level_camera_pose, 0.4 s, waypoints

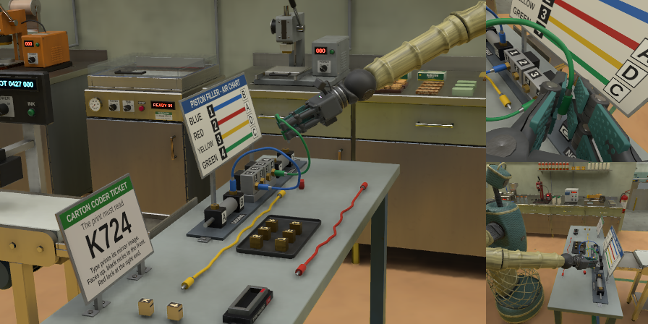R 103 467 1983, -87 42 -26, -28 1 96, 13. Camera 617, -1 27 96, 100 3 0
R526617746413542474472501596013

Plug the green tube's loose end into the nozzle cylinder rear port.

R522623752408513463463500593000
